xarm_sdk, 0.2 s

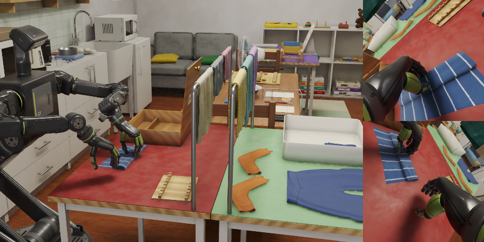R 471 -226 834, 0 0 -100, 76 65 0, 50, tips 15 14 125, 21 79 126, 4 80 125, -12 80 122, -27 82 109. L 504 -10 808, 0 -3 -100, -100 3 0, 21, tips 15 -29 124, 21 -65 125, 4 -65 125, -12 -66 122, -28 -68 109. Base. Camera 1136 -1747 1527, -22 93 -30, 97 22 -1
right.set_servo_cartesian([470.6, -225.7, 834.2, -179.9, -0.2, 130.2])
right.set_gripper_position(446)
right.move_thumb(15.3, 14.1, 124.6)
right.move_index(21.0, 79.3, 125.5)
right.move_middle(4.0, 79.6, 125.3)
right.move_ring(-12.4, 80.1, 121.5)
right.move_little(-27.0, 82.2, 109.3)
left.set_servo_cartesian([503.9, -9.6, 808.1, -179.8, -1.8, -91.5])
left.set_gripper_position(190)
left.move_thumb(14.8, -28.6, 124.5)
left.move_index(20.9, -64.8, 125.2)
left.move_middle(3.9, -65.3, 124.8)
left.move_ring(-12.0, -66.4, 122.0)
left.move_little(-28.0, -67.9, 109.4)
base.move(0.0, 0.0, 0.0)

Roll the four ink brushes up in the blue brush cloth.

right.set_servo_cartesian([470.5, -225.6, 834.2, -179.9, -0.1, 130.2])
right.move_thumb(15.3, 13.7, 124.6)
right.move_index(21.0, 79.4, 125.5)
right.move_middle(4.0, 80.0, 125.3)
right.move_ring(-12.5, 80.4, 121.5)
right.move_little(-27.1, 82.9, 109.4)
left.set_servo_cartesian([495.8, -9.5, 805.9, -180.2, -1.2, -91.5])
left.set_gripper_position(192)
left.move_thumb(14.7, -28.6, 124.5)
left.move_index(20.9, -64.9, 125.2)
left.move_middle(3.9, -65.4, 125.1)
left.move_ring(-12.1, -66.3, 122.0)
left.move_little(-27.9, -68.7, 109.3)
base.move(-0.1, 0.0, 0.0)
